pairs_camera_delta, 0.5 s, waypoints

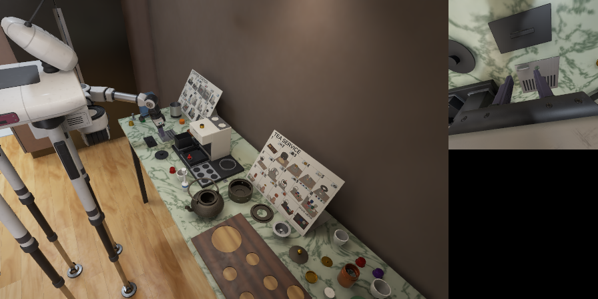R -388 -104 1559, 9 74 67, -51 -54 66, 43. Base. Camera 964, 4 -78 -62

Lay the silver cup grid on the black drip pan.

position x=-2 y=+32 z=+25 rotation rx=+0.1 ry=+0.0 rz=+0.3 | base forward=+0 left=+0 turn_left=+0.0
